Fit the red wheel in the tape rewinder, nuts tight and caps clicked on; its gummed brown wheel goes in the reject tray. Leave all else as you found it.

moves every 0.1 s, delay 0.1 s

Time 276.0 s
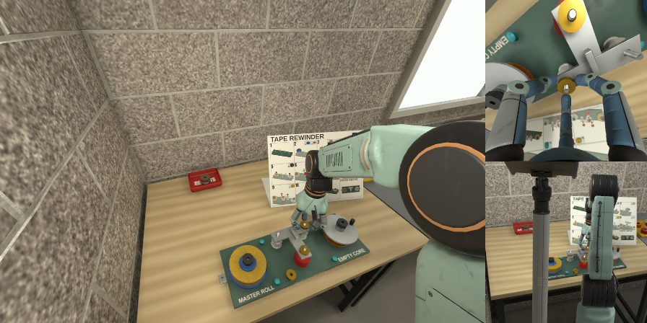C536 R552634352500600500413500549034t500475647i522513647m478513646e551525279

R500500500500446501500
R500500500500447501500
R500500500500447500500
R500500500500446500500
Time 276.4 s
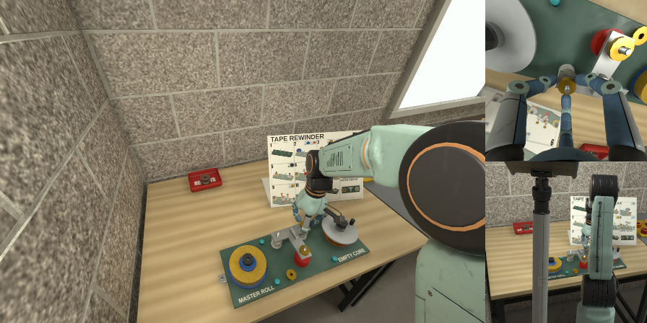C536 R552634352500600500402500479034t500475647i522513647m478513646e552525279

R500500500500446500500
R500500500500448500500
R500500500500455500500
R500500500500465501500
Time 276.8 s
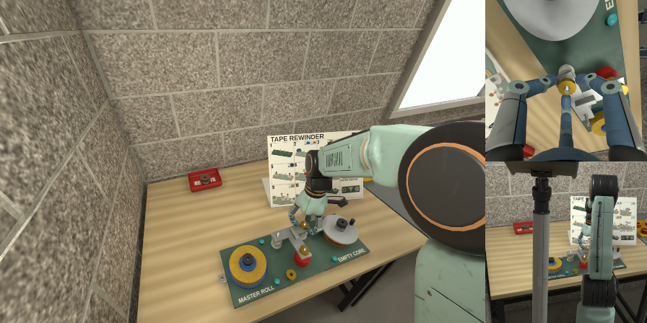C536 R552634352500600500447500415034t500475647i522513647m478513646e551525279

R500500500500481501500
R500500500500494500500
hold
hold
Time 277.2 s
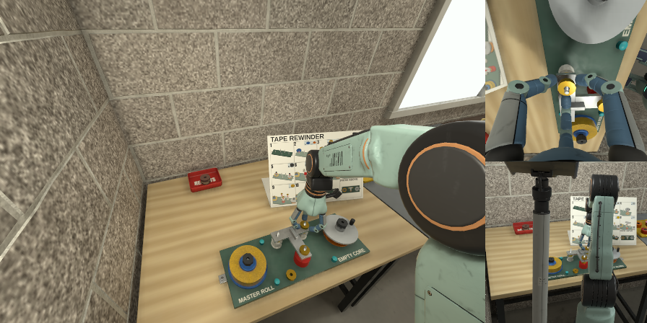C536 R552634352500600500478500402034t500475647i522513647m478513646e552525279

Rt500505500i495497500m504498500
R500500500500502500500
R500500500500505500500t500505500i495497500m504498500
R500500500500510500500t500505500i499499499m501499500
